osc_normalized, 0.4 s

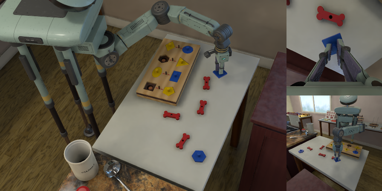R 812 52 83, 1 1 -100, -34 94 0, 13. Base. Camera 850 -1255 1501, -22 59 -78, 97 22 -10

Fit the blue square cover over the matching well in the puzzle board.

[-0.553, -0.204, 0.100, 0.010, 0.006, -0.361, 0.86, 0.000, 0.000, 0.000]
